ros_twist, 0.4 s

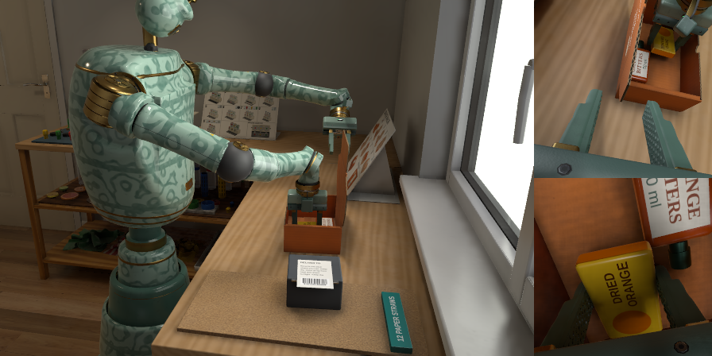R 501 6 29, 2 1 -100, 100 7 2, 57. L 578 261 205, 5 -74 -68, -100 -8 1, 40. Base. Camera 591 -1223 610, -16 93 -32, 99 17 1

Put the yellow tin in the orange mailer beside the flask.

right_twist: {linear: {x: -0.012, y: -0.005, z: 0.023}, angular: {x: 0.00, y: 0.00, z: 0.00}}
right_gripper: {position: 0.047}
left_twist: {linear: {x: 0.001, y: 0.000, z: 0.000}, angular: {x: 0.00, y: 0.00, z: 0.00}}
left_gripper: {position: 0.040}
cmd_vel: {linear: {x: 0.000, y: 0.000}, angular: {z: 0.000}}
